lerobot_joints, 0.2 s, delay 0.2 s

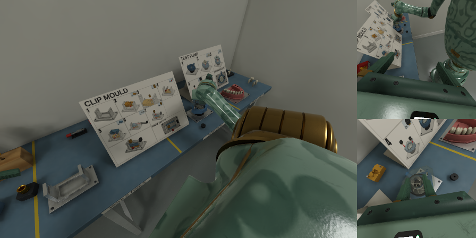R joints -8 39 34 110 39 -95 -108, 362 -661 113, 36 -64 -68, -87 -50 0, 30. L joints 55 37 -38 111 -95 95 -98, 382 53 278, -29 -84 -46, -81 47 -35, 110. Torso joints 371. Base. Camera 102 -68 552, 42 -59 -69, -82 -58 0
{"right_j1.pos": -8.0, "right_j2.pos": 39.0, "right_j3.pos": 34.1, "right_j4.pos": 109.9, "right_j5.pos": 39.3, "right_j6.pos": -95.4, "right_j7.pos": -107.7, "right_grip.pos": 28, "left_j1.pos": 54.5, "left_j2.pos": 36.5, "left_j3.pos": -38.3, "left_j4.pos": 111.3, "left_j5.pos": -95.4, "left_j6.pos": 95.3, "left_j7.pos": -98.3, "left_grip.pos": 100, "t1.pos": 370.9, "forward.pos": 0.0, "left.pos": 0.0, "turn_left.pos": 0.0}

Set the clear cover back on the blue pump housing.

{"right_j1.pos": -8.5, "right_j2.pos": 38.8, "right_j3.pos": 33.7, "right_j4.pos": 109.8, "right_j5.pos": 38.6, "right_j6.pos": -94.0, "right_j7.pos": -108.0, "right_grip.pos": 19, "left_j1.pos": 54.5, "left_j2.pos": 36.5, "left_j3.pos": -38.3, "left_j4.pos": 111.3, "left_j5.pos": -95.4, "left_j6.pos": 95.2, "left_j7.pos": -98.3, "left_grip.pos": 100, "t1.pos": 371.0, "forward.pos": 0.0, "left.pos": 0.0, "turn_left.pos": 0.0}
